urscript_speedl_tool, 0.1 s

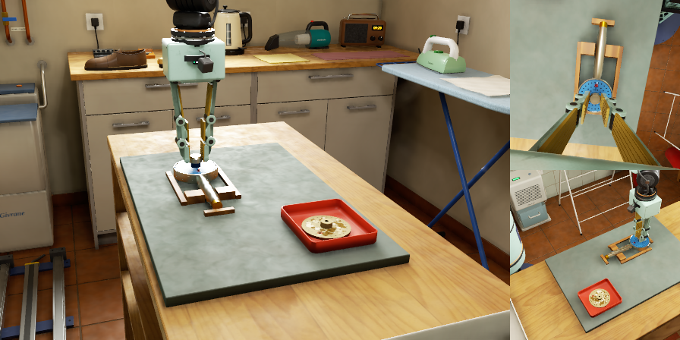R -124 400 1124, 0 100 0, -95 0 -30, 28. Camera 483, 1 37 93, 100 -2 0

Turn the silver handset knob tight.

speedl(in_tool([0.000, 0.000, 0.000, 0.00, 0.00, 1.38]), a=5)
rq_move(229)
